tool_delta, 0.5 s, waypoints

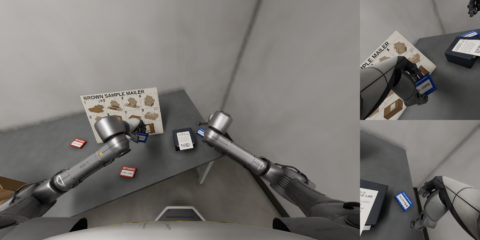R 172 599 427, 0 100 0, 26 1 97, 75, tips 11 5 134, 25 97 136, 7 97 135, -11 97 131. L -208 567 366, 0 100 0, -21 0 -98, 47, tips 13 -18 134, 25 -81 135, 7 -81 135, -11 -81 131. Base. Head 0 50. Camera 721, 0 77 64, 100 0 0

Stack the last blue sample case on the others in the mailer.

R540540523499500542501t500500500i500500500m500500500r500500500 L499500500500500500485t501477496i499512498m500507498r500504499 B500500500
